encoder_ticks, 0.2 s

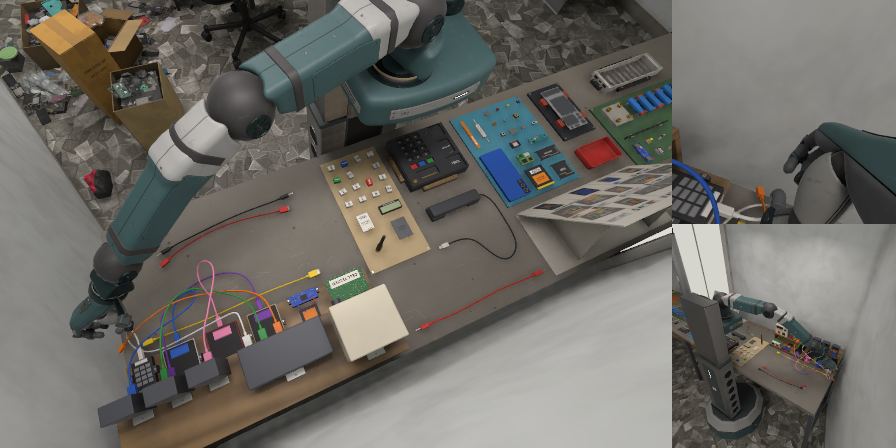R joints 76 84 44 11 32, 285 -750 899, 34 -6 -94, -18 -98 0, 13, tips 17 27 106, 17 66 107, 6 43 74. Torso joints 799. Base. Camera 520 -355 1690, -33 18 -93, 40 92 3
2908,3008,2544,2171,2409,13,17,27,106,17,66,107,6,43,74,799,0,0,2048

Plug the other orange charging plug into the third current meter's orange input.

2917,3047,2503,2171,2403,13,17,27,106,17,67,107,6,43,74,799,0,0,2048
